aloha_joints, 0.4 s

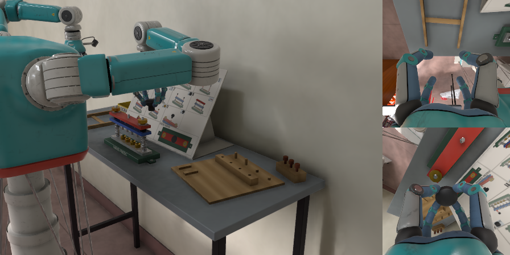R joints 87 39 -61 110 -85 100 -85, 384 -83 184, 0 0 -100, 99 -11 0, 35, tips 0 -24 122, 25 0 122, 0 24 122, -24 0 122. L joints 112 100 -98 129 -69 85 2, 334 368 219, 0 -1 -100, 70 -71 0, 67, tips 0 40 123, 40 0 123, 0 -40 123, -41 0 123. Torso joints 397. Base. Camera -266 -1102 506, 59 74 -32, 78 -62 -1
[1.952, 1.747, -1.710, 2.244, -1.205, 1.477, 0.027, 0.53, 0.000, 0.040, 0.123, 0.040, 0.000, 0.123, 0.000, -0.040, 0.123, -0.041, 0.000, 0.123, 1.523, 0.682, -1.066, 1.926, -1.480, 1.742, -1.478, 0.28, 0.000, -0.024, 0.122, 0.025, 0.000, 0.122, 0.000, 0.024, 0.122, -0.024, 0.000, 0.122, 0.397, 0.000, 0.000, 0.000]

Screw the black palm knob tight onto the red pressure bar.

[1.970, 1.748, -1.722, 2.243, -1.200, 1.480, 0.025, 0.53, 0.000, 0.040, 0.123, 0.041, 0.000, 0.123, 0.000, -0.040, 0.123, -0.041, 0.000, 0.123, 1.653, 0.553, -1.088, 1.852, -1.413, 1.732, -2.063, 0.16, 0.000, -0.005, 0.112, -0.004, 0.000, 0.107, 0.000, -0.004, 0.106, 0.004, 0.000, 0.106, 0.395, 0.000, 0.000, 0.000]
